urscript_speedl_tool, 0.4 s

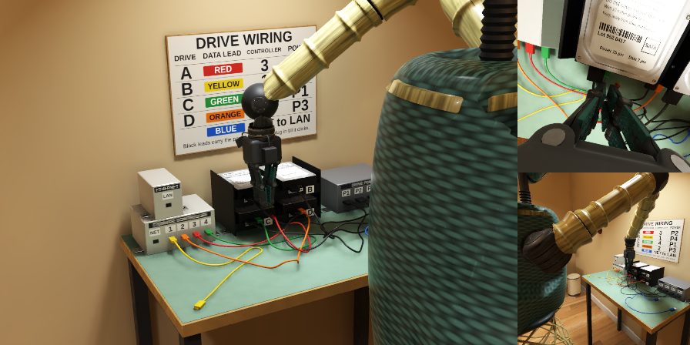R -3 508 1415, 1 100 -1, 90 0 44, 6. Base. Camera 619, -1 30 95, 100 3 0

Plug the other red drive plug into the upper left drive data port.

speedl(in_tool([-0.019, 0.001, -0.001, 0.00, 0.00, 0.00]), a=5)
rq_move(235)
set_base([0.000, 0.000, 0.000])
